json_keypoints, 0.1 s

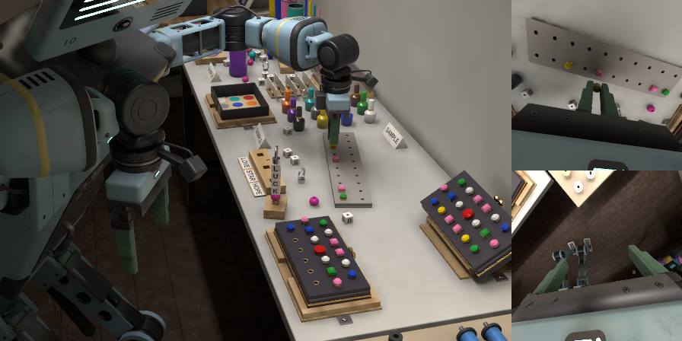R 332 -314 260, 0 0 -100, 0 -100 0, 110. L 497 415 75, 0 1 -100, 28 -96 -1, 14. Base. Camera 670 -1060 827, -21 84 -50, 97 24 0
{"right": {"points": [332.0, -314.3, 379.6, 331.9, -249.4, 259.5, 332.0, -379.4, 259.6]}, "left": {"points": [497.7, 414.6, 194.9, 502.2, 399.1, 74.8, 492.6, 431.6, 75.1]}, "base": [0.0, 0.0, 0.000]}

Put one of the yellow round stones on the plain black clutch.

{"right": {"points": [331.8, -314.4, 379.9, 331.9, -249.4, 259.9, 331.9, -379.4, 259.9]}, "left": {"points": [501.3, 359.7, 202.3, 504.0, 351.0, 82.2, 497.9, 370.0, 82.3]}, "base": [0.0, 0.2, 0.000]}
